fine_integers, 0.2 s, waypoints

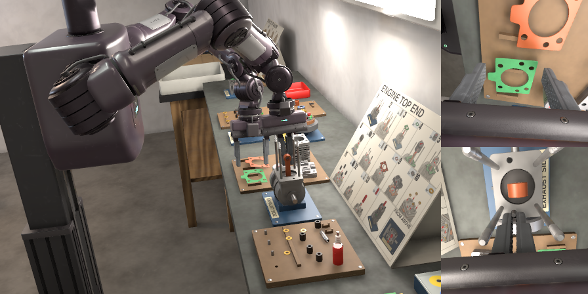R 483 45 104, 1 -20 -98, -100 -2 0, 4. L 410 211 40, -6 -22 -97, 100 4 -8, 70. Base. Camera 278 -1108 630, 3 93 -38, 99 -8 -11
48258,4495,10357,21407,-20994,2177,436,41029,21074,3971,20838,21885,-3100,7000,0,0,0

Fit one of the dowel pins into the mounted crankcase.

48245,4479,9920,21413,-20977,2153,47,41074,21069,3920,20847,21891,-3103,7000,-3,-1,0
